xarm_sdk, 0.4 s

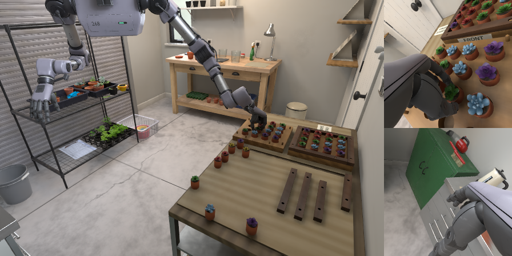R 259 -290 214, 0 -1 -100, 100 0 0, 96, tips 15 -12 123, 26 105 124, 5 106 125, -16 106 122, -40 102 103. L 194 714 55, 0 0 -100, 25 -97 0, 17, tips 14 -24 124, 22 -66 125, 5 -45 64, -12 -42 57, -28 -40 52. Base. Camera 1235 317 622, -88 4 -46, 5 100 -2
right.set_servo_cartesian([259.3, -290.0, 214.4, -179.9, 0.3, 90.0])
right.set_gripper_position(850)
right.move_thumb(15.0, -12.0, 123.1)
right.move_index(25.9, 105.4, 124.4)
right.move_middle(5.0, 106.3, 125.3)
right.move_ring(-16.1, 106.2, 121.7)
right.move_little(-39.7, 102.0, 103.2)
left.set_servo_cartesian([194.2, 714.5, 54.7, -179.8, 0.1, 14.7])
left.set_gripper_position(151)
left.move_thumb(14.0, -23.5, 124.2)
left.move_index(22.2, -66.2, 125.5)
left.move_middle(5.0, -44.9, 63.7)
left.move_ring(-11.7, -42.4, 56.7)
left.move_little(-27.7, -40.1, 51.7)
base.move(0.0, 0.0, 0.0)

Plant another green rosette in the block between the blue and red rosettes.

right.set_servo_cartesian([259.3, -290.2, 214.4, -179.9, 0.3, 90.0])
left.set_servo_cartesian([194.0, 714.2, 53.6, -179.7, 0.1, 14.8])
left.set_gripper_position(171)
left.move_thumb(14.3, -21.8, 124.1)
left.move_index(22.3, -68.1, 125.5)
left.move_middle(5.0, -45.1, 63.3)
left.move_ring(-11.7, -42.4, 56.5)
left.move_little(-27.6, -40.4, 51.4)
